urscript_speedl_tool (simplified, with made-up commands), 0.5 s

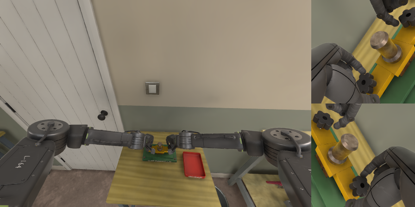R 87 596 371, 1 100 -2, -41 3 91, 26, tips 14 12 105, 13 65 105, 6 37 58, -8 33 52, -18 33 47. L -36 596 377, -1 100 -1, -40 -1 -92, 24, tips 13 -14 104, 13 -65 106, 6 -37 58, -8 -33 52, -18 -34 47. Base. Camera 672, 0 59 81, 100 0 0

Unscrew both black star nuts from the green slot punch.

right: speedl(in_tool([0.001, 0.000, -0.002, -0.02, 0.00, 0.65]), a=5)
right: rq_move(216)
right: set_thumb([0.000, 0.020, 0.000])
right: set_index([0.000, -0.017, 0.000])
right: set_middle([-0.002, -0.001, 0.005])
right: set_ring([0.000, 0.003, 0.007])
right: set_little([0.000, 0.000, 0.006])
left: speedl(in_tool([-0.003, 0.000, -0.001, 0.01, 0.01, 0.62]), a=5)
left: rq_move(219)
left: set_thumb([-0.001, -0.018, 0.000])
left: set_index([0.000, 0.022, 0.000])
left: set_middle([0.000, 0.000, 0.003])
left: set_ring([0.000, 0.000, 0.007])
left: set_little([0.002, 0.002, 0.006])
set_base([0.000, 0.000, 0.000])
